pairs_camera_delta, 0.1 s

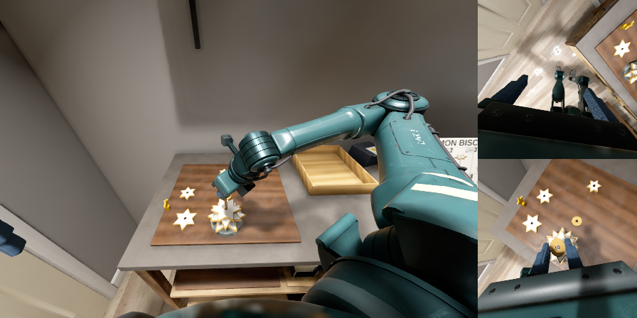R -39 90 458, -36 50 79, 69 -43 59, 29. L -358 136 190, 0 80 59, 84 -32 43, 110. Base. Head -32 36. Camera 512, 0 -81 -59

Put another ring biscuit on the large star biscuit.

R: position x=+0 y=+11 z=+8 rotation rx=+0.1 ry=-0.1 rz=+0.0 grip=-2 | L: position x=+0 y=+0 z=+0 | head pan=+0.1 tilt=+0.0
